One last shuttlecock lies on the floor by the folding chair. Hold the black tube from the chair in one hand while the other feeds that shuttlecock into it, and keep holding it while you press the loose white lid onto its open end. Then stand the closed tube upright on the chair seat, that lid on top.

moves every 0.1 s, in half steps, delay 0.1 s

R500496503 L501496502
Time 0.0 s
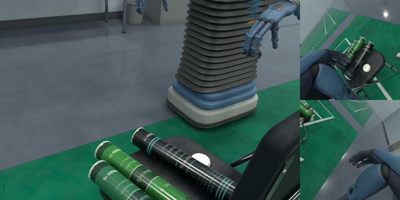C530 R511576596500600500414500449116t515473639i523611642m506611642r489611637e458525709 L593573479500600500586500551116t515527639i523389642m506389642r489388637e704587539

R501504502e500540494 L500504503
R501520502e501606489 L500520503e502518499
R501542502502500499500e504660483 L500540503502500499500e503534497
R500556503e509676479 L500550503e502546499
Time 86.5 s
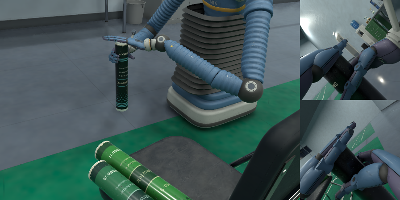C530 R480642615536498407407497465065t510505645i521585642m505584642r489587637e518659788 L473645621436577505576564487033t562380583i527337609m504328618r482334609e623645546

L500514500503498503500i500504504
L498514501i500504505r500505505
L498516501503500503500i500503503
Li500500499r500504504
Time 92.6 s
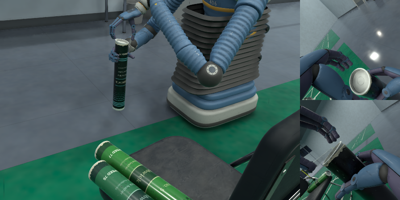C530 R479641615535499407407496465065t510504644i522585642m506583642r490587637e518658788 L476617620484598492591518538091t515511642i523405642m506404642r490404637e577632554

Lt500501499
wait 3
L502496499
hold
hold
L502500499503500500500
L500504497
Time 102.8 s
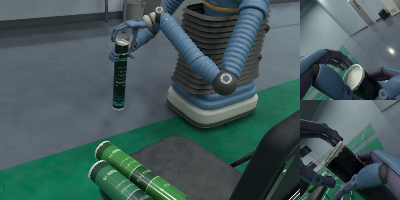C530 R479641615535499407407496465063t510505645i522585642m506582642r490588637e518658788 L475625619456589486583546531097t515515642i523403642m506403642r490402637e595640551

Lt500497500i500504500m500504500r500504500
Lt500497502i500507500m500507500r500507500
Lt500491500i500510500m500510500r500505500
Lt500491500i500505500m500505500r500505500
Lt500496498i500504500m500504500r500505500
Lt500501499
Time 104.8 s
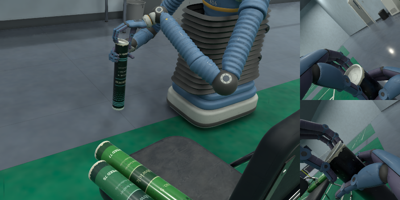C530 R479641615536499407407496465062t510507646i522585642m506582642r490587637e517658788 L475625619456589486584546531076t514506643i523415642m506415642r490419637e595640551

L502496499500500497500e496494495
L502494499502500496500e494496500
L500492500502500493500
L502494499503500492500
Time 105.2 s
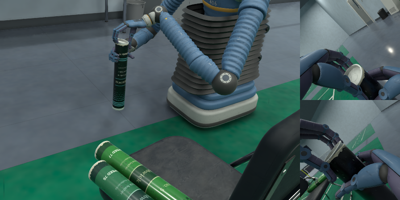C530 R479641615536499407407496464062t510507646i522585642m506582642r490587637e517658788 L475625619458590487584544531076t514506643i523415642m506415642r490419637e594639550

L503492500503500492500
L503492500502500493500
L500492500502500493500
L500492500500500494500
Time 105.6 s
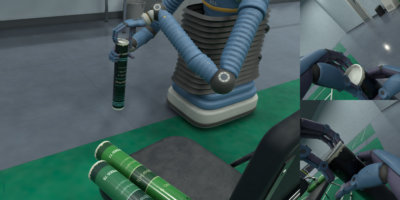C530 R479641615536499407407496465062t510507646i523584642m506582642r490587637e517658788 L476625619463592489587538532075t514505643i523415642m506415642r490419637e591638550

L502494499502500496500
hold
hold
hold
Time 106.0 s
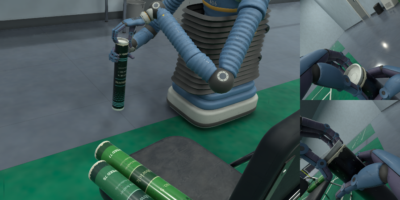C530 R479641615535499406407496465062t510507646i522584642m506582642r490587637e517658788 L476624619466594490588535532075t514505643i523415642m506415642r490419637e590637551

hold
L504496502
L505498503
hold
L504498502
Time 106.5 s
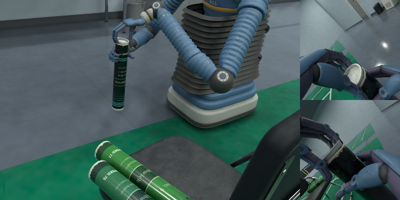C530 R479641615535499406407496465062t509506646i522584642m506582642r490588637e518658788 L476624620466594490588535532075t514505643i523415642m506415642r490419637e590637551

hold
hold
Rt504519501
hold
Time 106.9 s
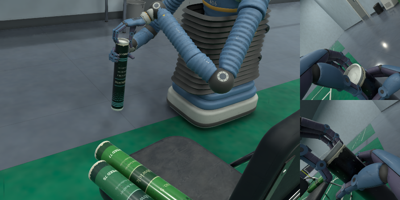C530 R479641615535499406407496465062t509506645i523584642m506582642r490588637e518659788 L476624620466594490588535532074t514505643i523415642m506415642r490419637e590638551

hold
L501496502
L503498503
L503498503t501493502m500504500
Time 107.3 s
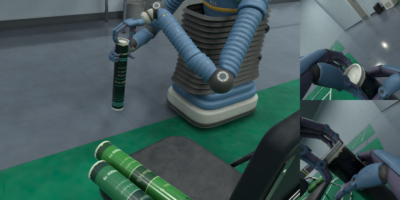C530 R479641615535499406407496465064t510505645i523584642m506582642r490587637e518659788 L476624620466594490588535532074t514504643i523415642m506415642r490418637e590638551

hold
Lr500502500
hold
hold
L504496502
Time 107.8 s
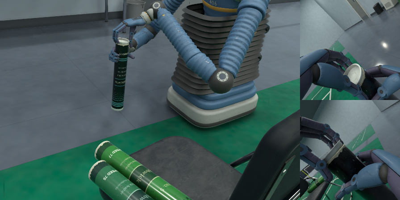C530 R479641615535499406407495465064t509504645i523584642m506582642r490587637e518659788 L476624620466594490588535532074t514504644i523415642m506415642r490419637e590638551

hold
hold
L506498500
Rt505521502i498483498m500494499r499495499
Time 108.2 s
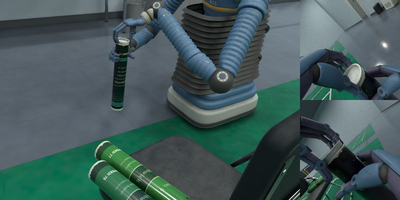C530 R479641615535499406407495465064t509504645i523584642m507582642r490587637e518659788 L477624620466594490588535532074t514504644i523415642m506415642r490419637e590638551

hold
hold
Lt500497500i500504500m500502500r500501500
Lt500501500i500501500m500501500r500501500
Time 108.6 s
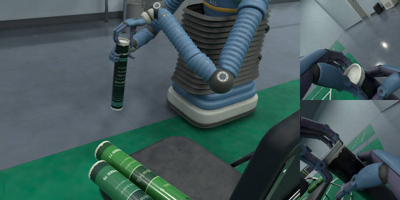C530 R480641615535499406407495465064t509504645i522584642m507582642r490587637e518659788 L477624620466594490588535532074t514503644i523414642m506415642r490419637e590638551

Lt500502502i500499500m500499500r500499500
hold
Lt500503498m500499500r500499500
Li499500500r500499500
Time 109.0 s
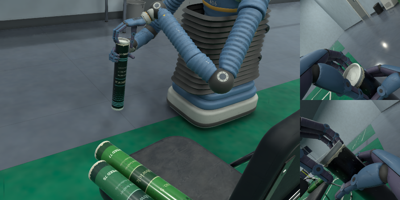C530 R480641615535499406406495465064t510504645i522584642m507582642r490587637e518659788 L477624620466594490588535532078t514505645i523412642m506413642r490417637e590638551

Lt500505498i500496500m500496500r500495500
Lt501507499i500490500m500489500r500488500
Lt500509499i500490500m501488499r500485499
Li500494500m501494500r500490500
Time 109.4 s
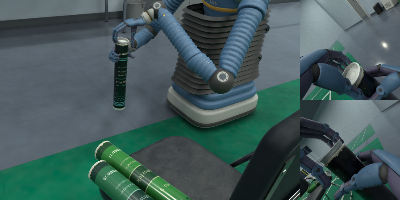C530 R479641615535499406407495465064t512505645i522584642m506582642r489587637e518659788 L477624621466594490588535532093t515512643i523404642m506404642r489408638e590638551

Lt500501499i499500500m501500500
Rt500520502r501495499 Lt500500499i500502500m500502500
Li500502500r500501500
Lt500500499
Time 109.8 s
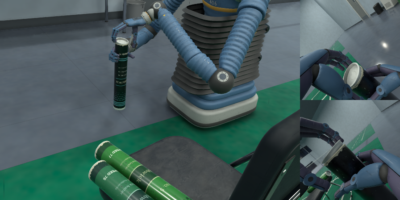C530 R479641615535499406407496465062t512506646i522584642m506582642r490587637e518658788 L477624621466594490588535532098t515515642i523402642m506402642r489401638e590638551

hold
L500496500
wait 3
Rt500518501 L500494497500502500500
L497490497500506500500
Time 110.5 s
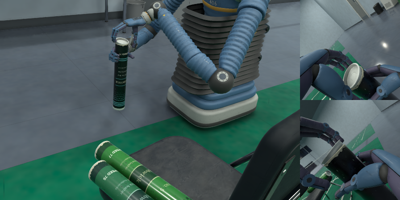C530 R479641615535499407407496465061t511507646i522584642m506582642r490587637e518658788 L477624621466594490588535532097t515515641i523402642m506402642r489402637e590638551

L498488494502516499500
L498488491503528500500e528476462
L498488489504542502500e545468445
L500490487505552503500e557462438
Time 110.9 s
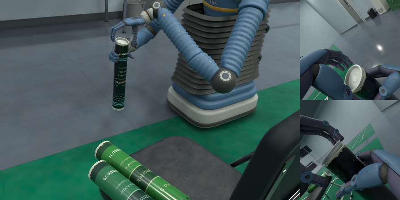C530 R479641615535499407407496465061t510507646i522584642m506582642r490587637e518658788 L476623620466594494591535522097t515515641i523402642m506402642r489402637e593635547

L501496489505558506500
L502498490505560509500
L502502493505558512500
L500502494502558511500
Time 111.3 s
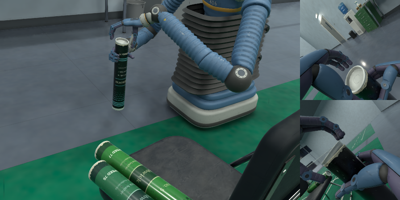C530 R479641615535499406407496465061t510507646i522584642m506582642r490587637e518658788 L476622619464593510591538484097t515515641i523402642m506402642r489402637e604626534

L499502493501556510500
L499500493499552508500
Rt500517500i500483498m500493498 L499500496500540506500
L497498497500526503500
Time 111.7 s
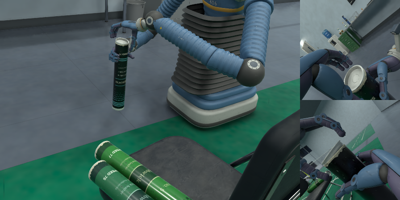C530 R479641615535499407407496465061t510507646i522584642m506582642r490587637e518658788 L476623618464590525575543450097t515515641i523402642m506402642r489402637e609612524

L500498500498514501500e493482492
Rt502520502m500494499r500495500 L500496500
hold
hold
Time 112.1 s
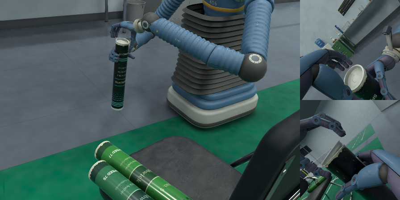C530 R479641615535499407407496465064t509504644i523584642m507582642r490588637e518658788 L475624618466590528567544440097t515515641i523402642m506402642r489402637e608607522

hold
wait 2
L503498503
Rt503519502
hold
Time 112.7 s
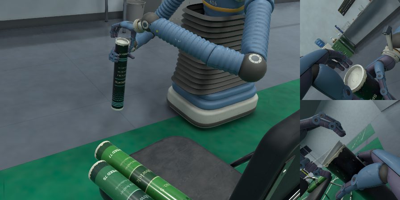C530 R479641615535499406407496465063t509505645i523584642m507582643r490588637e518658788 L476624618466590528567544440097t515515641i523402642m506402642r489402637e608607522

L500496500
hold
Lt500498500i500504500m500504500r500503500
L501496502t500496502i500507500m500507500r500507500
Lt500491500i500505500m500505500r500505500
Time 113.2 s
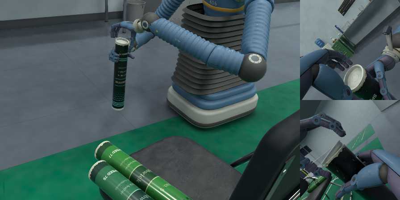C530 R479641615535499406407496465062t510506646i523584642m507582643r490588637e518658788 L475624618466590528567544440096t515514641i523403642m506403642r489403637e608607522

Lt500491500i500505500m500505500r500505500
Lt500497499i500505500m500505500r500505500
hold
hold
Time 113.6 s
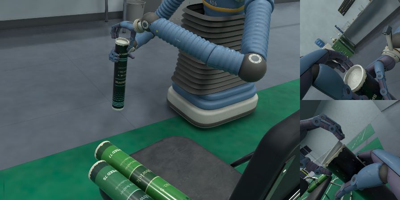C530 R479641615535499406407496465062t510506646i523584642m507582643r490588637e518658788 L475624618466590528567544440081t514507644i523411642m506411642r490410637e608607522

Lt501496498
Lt501499501i500502500r500502500
Lt500495503i500505500m500503500r500505500
Lt500490504i499509500m500505500
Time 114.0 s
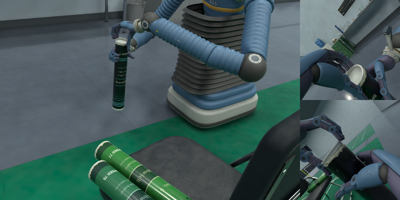C530 R479641615535499407407496465062t510506646i523584642m507582643r490588637e518658788 L475624618466590528567544440081t515508641i523412642m506412642r490413637e608607522

Lt500489503m500504499
Li499508499m500504499r500502500
Lt500491501
Lt500492501i500509499
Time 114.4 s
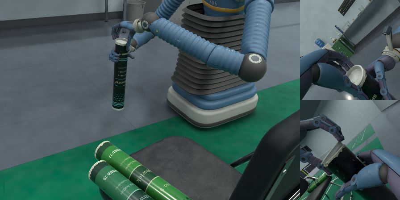C530 R479641615535499407407496465062t510506646i523584642m507582643r490588637e518658788 L475624618466590528567544440076t515504644i523414642m506414642r490417638e608607522

hold
hold
hold
hold
hold
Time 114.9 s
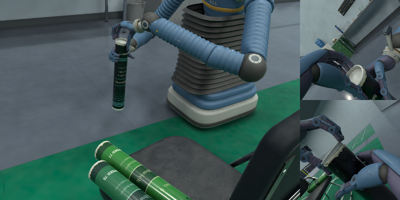C530 R479641615535499407407496465062t510506646i523584642m507582643r490588637e518658788 L475624618466590528567544440076t514505643i524414642m506414642r490418638e608607522

L503496500499500498500
hold
L503496500499500498500
hold
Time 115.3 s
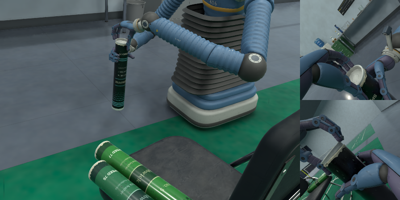C530 R479641615535499406407496465062t510506646i523584642m507582643r490588637e518658788 L476623618467590528568543440076t514505643i524414642m506414642r490418638e608607522

hold
Lt501494501m500503500r500501500
Lt501493501m500504500
hold
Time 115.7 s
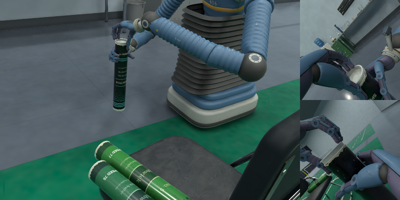C530 R479641615535499406407496465062t510506646i523584642m507582643r490587637e518658788 L476623618467590528568543440069t515500644i523417642m506415642r490419638e608607522

Lt500494501r500501500
Li499506499
Lt500495500
L500498500503500503500
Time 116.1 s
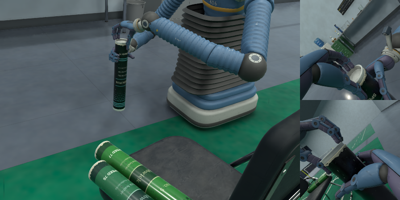C530 R479641615535499406407496465062t510506646i523584642m507582643r490587637e518658788 L476623618467590527568543440069t515500644i523417642m506415642r490420638e608607522

L500500500t500496501i499505500
L503500500503500503500t500497501i500503500m500502500
L501500502504500505500t500500501i500501500
Lt500502500
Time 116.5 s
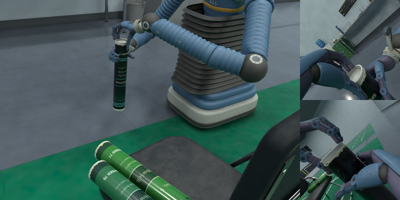C530 R479641615535499407407496465062t510506646i522584642m507582643r490587637e518658788 L476624618465589529567546441069t515501643i523417642m506415642r490420638e609608522

Rt502517501i499483498 Lt500502499i500499500m500501499
Lt500498500i500501500
Lt500494501i500502500
Lt500495501i500503500m500502500r500501500
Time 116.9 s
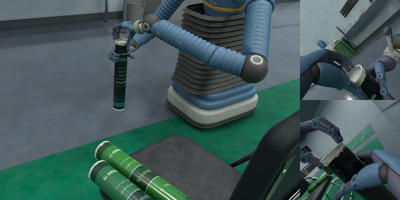C530 R479641615535499407407496465063t510505645i522584642m507582643r490587637e518658788 L476624618464588530566547441071t515503643i523417642m506416642r490420638e610608522

Lt500498500i500502500
Lt500502501i500501500m500500499r500499500
Lt500502501i500499500m500499500r500499500
Lt500502501m500499500
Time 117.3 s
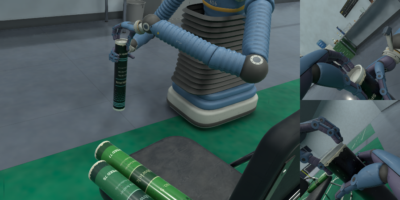C530 R479641615535499407407496465063t510505645i522584642m507582643r490587637e518658788 L476624618464588530566547441071t514503644i523417642m506416641r490420638e610608522

Li500499500
Lt500502501i500501500
Li500501500
hold
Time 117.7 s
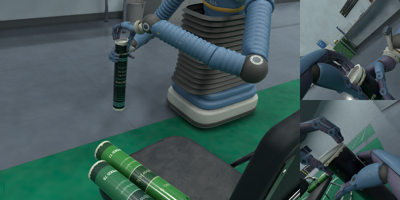C530 R479641615535499406407496465063t510505645i522584642m507582643r490587637e518658788 L476624618464588530566547441074t514505645i523417642m506415642r490420638e610608522

Lt499502500
hold
hold
L503496500t500502500
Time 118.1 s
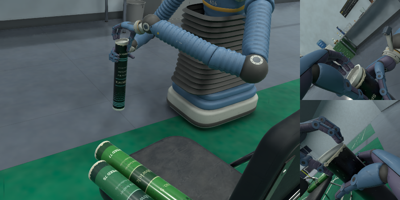C530 R479641615535499406407496465063t510505645i522584642m507582643r490587637e518658788 L476624618464588530566547441075t514507645i523417642m506415642r490420638e610608522

L504494499
L504494499
L504492499t500502499
hold
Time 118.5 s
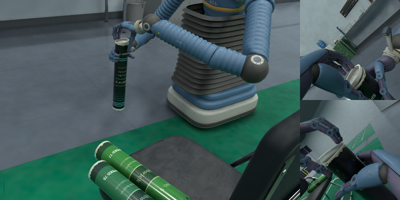C530 R479641615535499406407496465063t510505645i522584642m507582643r490587637e518658788 L476624618464588530566547441077t514508645i523418642m506415642r490420638e610608522

L503494500t500502500
L503496500t500502500
hold
Lt500503499
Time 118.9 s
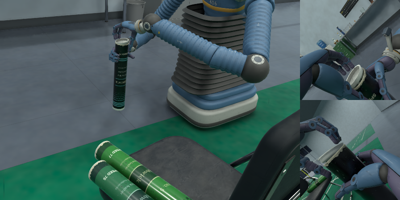C530 R479641615535499406407496465063t510505645i522584642m507582643r490587637e518658788 L477623617464588530566547441079t513511644i523418642m506415642r490420638e611608522

hold
L501496502t500502499
L506492500
L511488501t499502500
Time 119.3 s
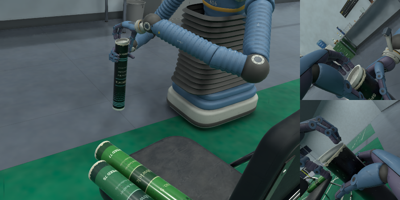C530 R479641615535499406407496465063t510505645i522584642m507582643r490587637e518658788 L477623617464588530566547441083t513514643i523418642m506415642r490420638e611608522

L519484497
L526484493t500502500
L534488487t500502500
L537494482
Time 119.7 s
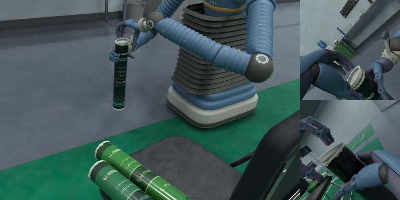C530 R479641615535499407407496465063t510505645i522584642m507582643r490587637e518658788 L481620616464588530566547441084t513515643i523418642m506415642r490420638e614607520

L534498484t500502499
L528502487
L519504492t500502500
L513506497t500502500
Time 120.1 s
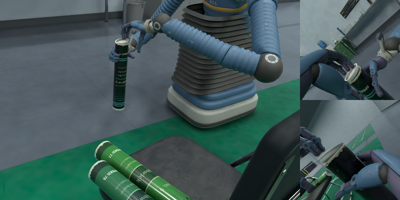C530 R479641615535499406407496465063t510505645i522584642m507582643r490587637e518658788 L488621613464588530566547441087t513518642i523418642m506415642r490420638e622605518

L508506501
L506504500t499503499
L504500502
L503500503
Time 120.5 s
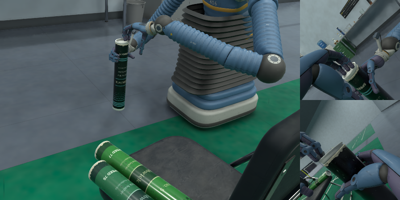C530 R479641615535499407407496465063t510505645i522584642m507582643r490587637e518658788 L489623612464588530566547441089t512521641i523418642m506415642r490420638e624605518

Rt501518501 Lt500501499
Lt500501499
Lt500502499
hold
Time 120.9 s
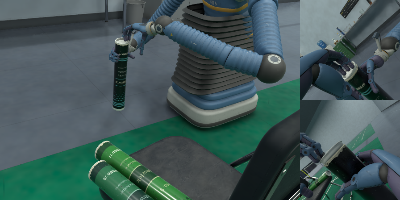C530 R479641615535499407407496465065t510504644i522584642m507582643r490587637e518658788 L490623613464588530566547441092t512523640i523418642m506415642r490420638e624605518

L500496500t502493502i500492500m500495500r500489500
L500492500t503486502i500490500m500493500r500487500
L497488503502500499500
L490482506502500496500t502493500
L478480511499500493500
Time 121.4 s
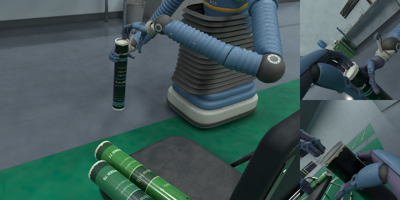C530 R479641615535499406407496465065t510504644i522584642m507582643r490587637e518658788 L489622613465588531567547442087t514511641i523408642m506408642r490407638e624605518

L465482514498500489500
L459486517500500487500e435490511
L459492517500502487500
L463496516500502487500
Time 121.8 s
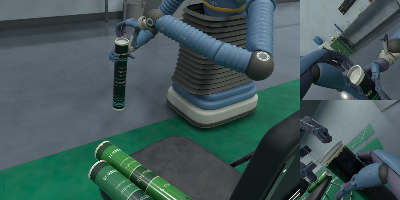C530 R479641615535499407407496465065t510504644i522584642m507582643r490587637e518658788 L482619615473591531570541441087t515510641i523408642m506408642r490407638e613604519

L471502512499500490500
L479504510499500493500
L490508506
L495508504
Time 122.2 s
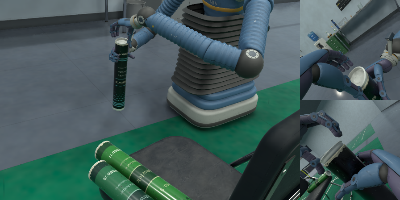C530 R479641615535499406407496465065t510504644i522584642m507582643r490587637e518658788 L476621618480593531572535441087t515510641i523408642m506408642r490407638e603603521

L500510503500498500500
L500510503
L500506503500500500500
L501502502
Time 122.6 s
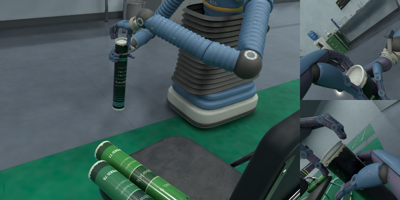C530 R479641615535499406407496465065t510504644i522584642m507582643r490587637e518658788 L475623618480593531573535441087t515510641i523408642m506408642r490407638e603604522

hold
L501498502
hold
hold
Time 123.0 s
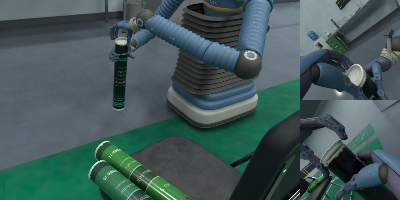C530 R479641615535499406407496465065t510504644i522584642m507582643r490587637e518658788 L475624618480593531573535441087t515510641i523408642m506408642r490407638e603605522

hold
L500496500503500500500
L500498500506500500500
L503498500508500501500
hold
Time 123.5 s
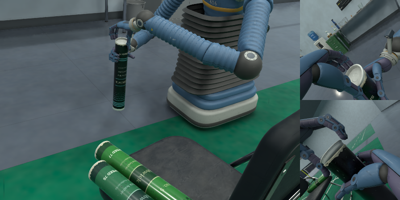C530 R479641615535499407407496465065t510504644i522584642m507582643r490587637e518658788 L475624618480592533573537442087t515510641i523408642m506408642r490407638e603605523

L500496500503498500500
L500496500503498500500
hold
hold
